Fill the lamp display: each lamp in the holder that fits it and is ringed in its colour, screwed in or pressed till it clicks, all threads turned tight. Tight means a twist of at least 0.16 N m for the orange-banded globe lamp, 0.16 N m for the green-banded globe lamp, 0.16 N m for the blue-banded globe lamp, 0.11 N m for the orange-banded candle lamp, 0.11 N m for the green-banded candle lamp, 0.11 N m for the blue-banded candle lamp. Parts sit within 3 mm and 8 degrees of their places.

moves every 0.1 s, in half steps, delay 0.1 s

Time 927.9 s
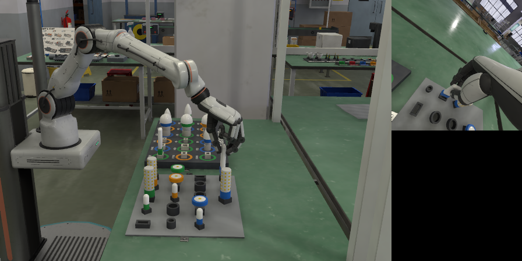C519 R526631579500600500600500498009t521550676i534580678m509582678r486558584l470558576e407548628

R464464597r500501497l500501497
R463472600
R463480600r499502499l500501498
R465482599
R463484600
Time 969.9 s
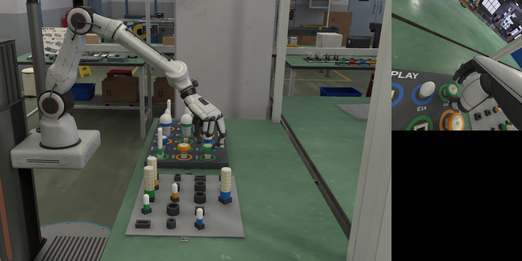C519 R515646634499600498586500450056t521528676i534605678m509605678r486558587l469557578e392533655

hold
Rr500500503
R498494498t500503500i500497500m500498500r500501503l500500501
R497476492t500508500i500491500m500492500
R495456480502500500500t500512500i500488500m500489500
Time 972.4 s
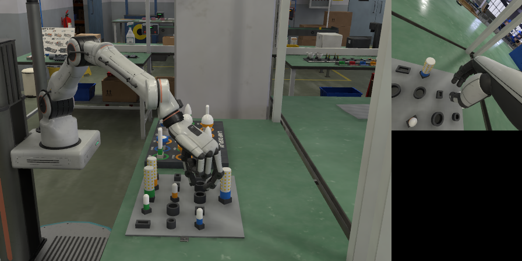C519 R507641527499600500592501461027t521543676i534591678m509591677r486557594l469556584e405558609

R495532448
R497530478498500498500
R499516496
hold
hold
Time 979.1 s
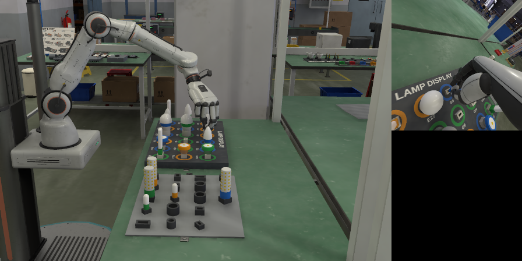C519 R514645679499600499557500418007t521553676i534580678m509582677r485561579l469560572e402539673

hold
R497498496
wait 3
R500502498498500498500
R500506498496500497500
R498508498
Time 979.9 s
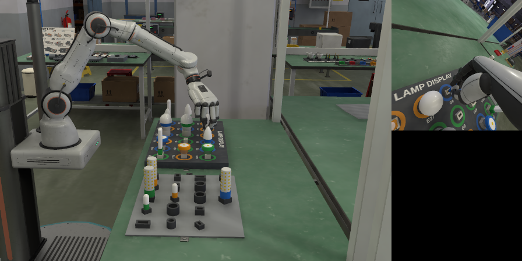C519 R515646679500600498557499418007t521553676i534580678m509582677r485561579l469560572e402539673

R498508498
R498510498
R498510498
R498508498
R498508498
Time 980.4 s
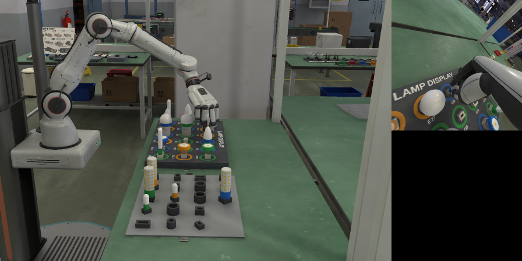C519 R515649679501600497557498418007t521553676i534580678m509582677r485561579l469560572e403540674

R498508498
hold
hold
Rt502517494i498491497m500491496
Rt502523492i498488496m499488495
Rt502524491
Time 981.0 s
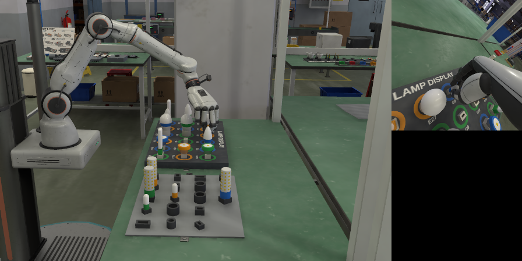C519 R515650679501600497557497418007t521553676i534580678m509582677r485561579l469560572e403540674

Ri497487495m499488494
Rm500487494
hold
R498500498
R498508498
R498516498
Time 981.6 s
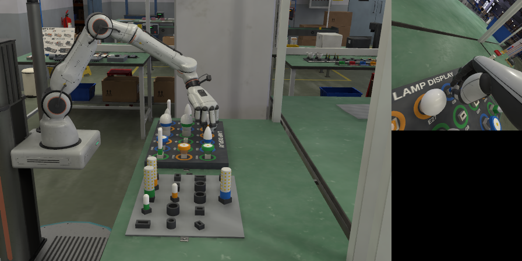C519 R515650679501600497557497418005t521554676i534578678m509582677r485561579l469560572e403540674

R498526498
R496532499
R496532499t504525491m499489496
hold
hold
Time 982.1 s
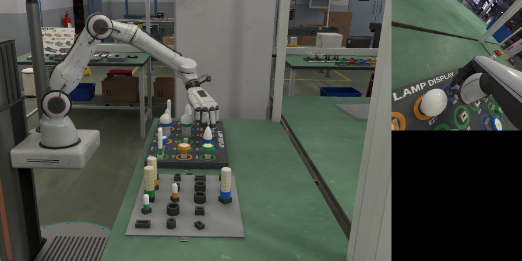C519 R515651679502600497557497418005t520553676i534577677m508582676r485561579l469560572e404540674

hold
R496510497
R496494497
R496492497
hold
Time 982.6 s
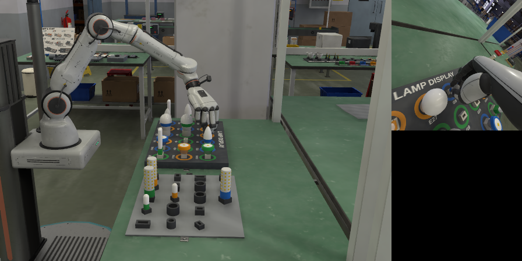C519 R515651679501600497558497418005t521554676i534578677m508582677r485561579l469560572e404540674

hold
R497496496t501512496i499494498m500494497
R497498496t499500500i500499500m500499500
Rt500499500i500501500m500501500
Rt500499500i499502500m500502500
Rt500499500i499502500m500502500
Rt500498500i500503500m500503500
Rt500494500i500507500m500505500r500497504l501497503
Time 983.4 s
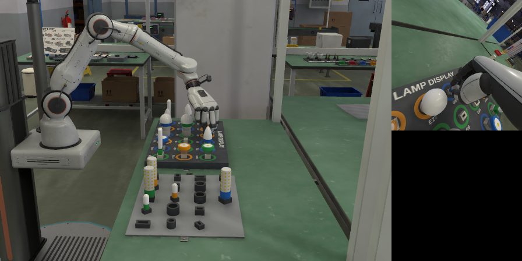C519 R515651679501600497557497418011t521551676i534582678m508585678r485561579l469560572e403540674

Rt500497500i500504500m501500500r501496505l500498504
R498484498t500494500i500507500m501504500r500498509l501496505
R497462496502500502500t500495500r500499507l501499507
R496436486504500501500r500500506l501499505
R490418473l501500505
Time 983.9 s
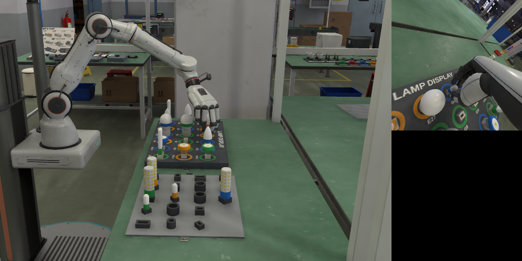C519 R514648679500600498557498418025t521544676i534590678m509590678r486557589l469555579e402539673

R481418450r500500503
R474432427
R468456411r500500502l500500501
R465476404
R465488400
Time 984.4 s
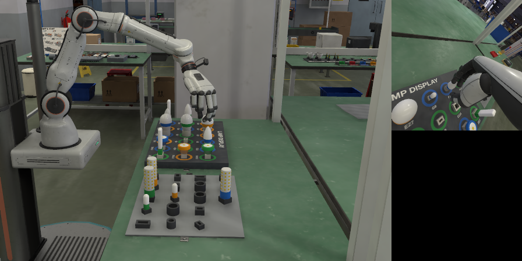C519 R510630664500600499558500418027t521542676i534591678m509591678r486557593l470555584e390533666

R465494402
R465496400
R465498400
R465498400498500500500
R463498400
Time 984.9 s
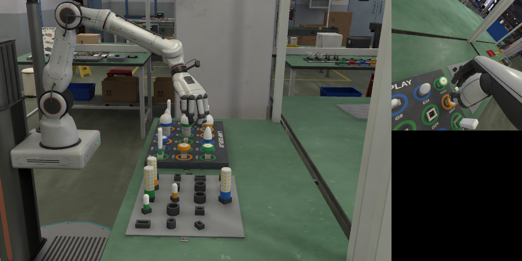C519 R500628637500600500558500418027t521542676i534591678m509591678r486557594l470555585e379529659

R463498400
R465498400
R465498400
R465498400498500500500
R465496400
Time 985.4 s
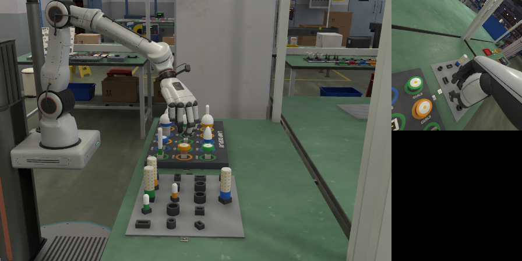C519 R491628610499600500558501419027t521542676i534591678m509591678r486557594l470555585e373528655

R465498402
R465498400
R465498402
R465496400
R465498400
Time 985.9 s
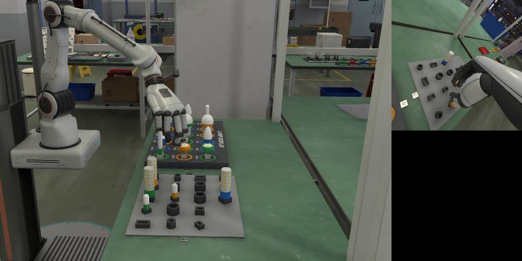C519 R481628580499600500558501419027t521542676i534591678m509591678r486557594l470555585e373528650

R465498402
R465498402
R465502404
R465510404498500500500
R466526408
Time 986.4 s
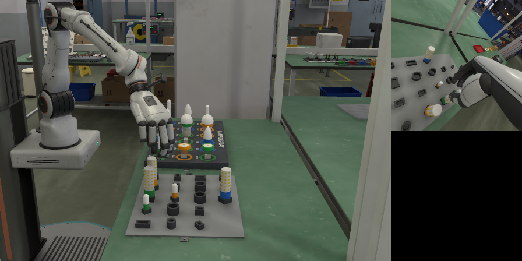C519 R472628555499600501558501419027t521542676i534591678m509591678r486557594l470555585e376529643

R471544415
R477562434498500498500
R485572460
R491566481
R497548494
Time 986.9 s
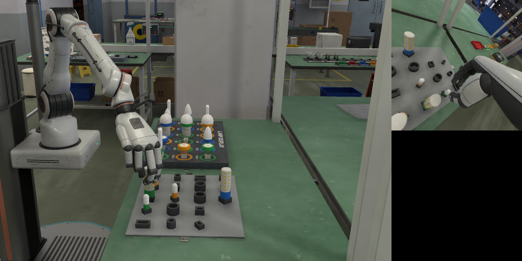C519 R465641535499600501559501419027t521542676i534591678m509591678r486557594l470555585e381534631

R498526502
R499512504
hold
hold
hold
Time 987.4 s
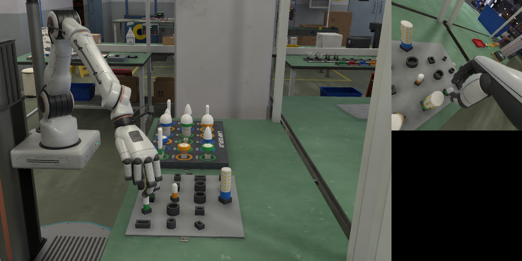C519 R465649534499600500559501419027t521542676i534591678m509591678r486557594l470555585e383535629

hold
hold
R499498504
hold
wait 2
R500516502t500502500i500497500m500497500
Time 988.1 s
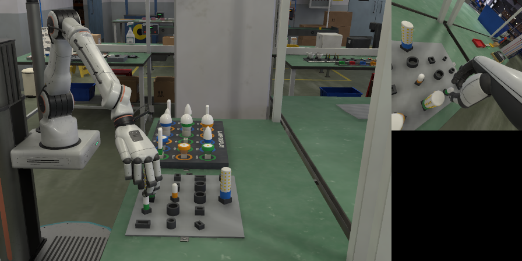C519 R465649535499600500559500419027t521542676i534591678m509591678r486557594l470555585e383535629

R500532502t500504500i500495500m500496500
R498536502m500496500
R498528502t500503500i500495500m500496500
R498516502t500503500i500495500m500496500
R498506500t500503500i500495500m500496500
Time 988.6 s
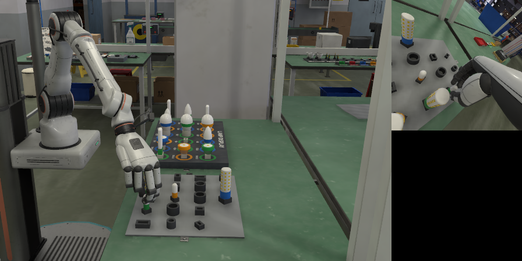C519 R465656535499600500559501419018t521546676i534585678m509586678r486557594l470555585e385537626

Rt500503500i500495500m500496500
Rt500503500i500495500m500496500
Rt500499500i499494500m500495500
Rt500502499i499499499m500499499
Rt501508497i499498498m500499498r500500497l501501498
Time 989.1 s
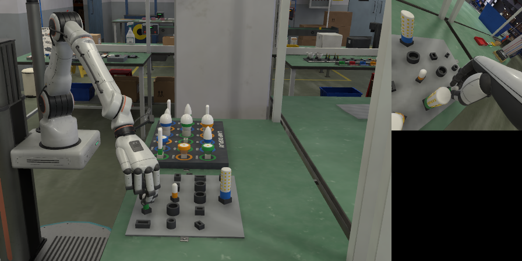C519 R465657535499600500559500419010t521548677i534578679m509581678r486557594l470555585e385537626

Rt502514496i499497498m500498498r500500496l501501496
R500496502t502514496i499494498m500495498r500500496
R500482502t501513496i498493497m500493497r500500496l501501496
R498462502i498492497r500500496l501501497
R498432502t501513496r500501496l501501497
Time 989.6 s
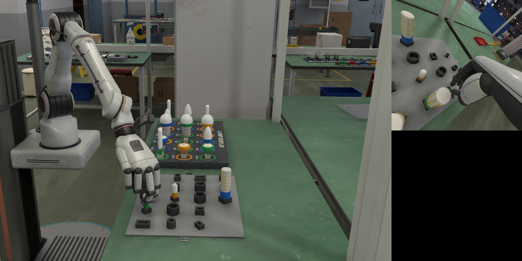C519 R465656535499600500559501419007t521551675i534579678m509581677r486557589l470557580e385537626

R499412504r500501496l500501497
R502398514500498500500r500501496l500500497
R504398528500494502500r499501496l500501497
R509410551500490502500
R512430575500488500500r499501497l500501498
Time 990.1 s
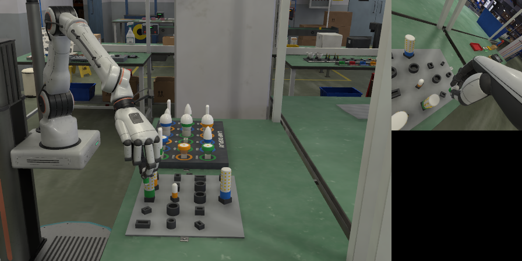C519 R466633537499600499560500420007t521551675i534579678m509581677r486558582l470558575e379532635

R515454595502484500500
R516480603502482502500r500502498
R518496607502482502500
R519504611502482500500
R518506609502480500500
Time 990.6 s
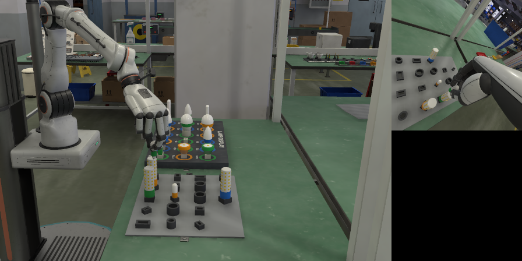C519 R470622562499600499571500429007t521551675i534579678m509581677r486560580l469559573e369528649

R519508611502480500500
R518508609504482499500
R518508609504482501500
R518508609504482501500
R518508609502480500500
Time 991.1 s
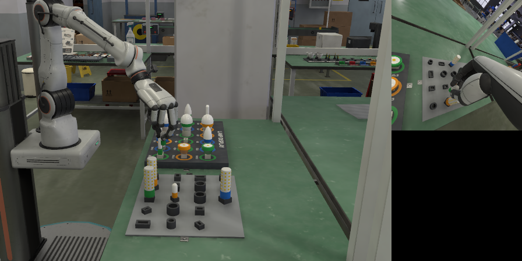C519 R475624590499600498582500442007t521551675i534579678m509581677r486560579l469559573e361526657

R518508607502480500500
R518508607504482499500
R519506611504482499500
R516508609504480499500
R518508609504480499500
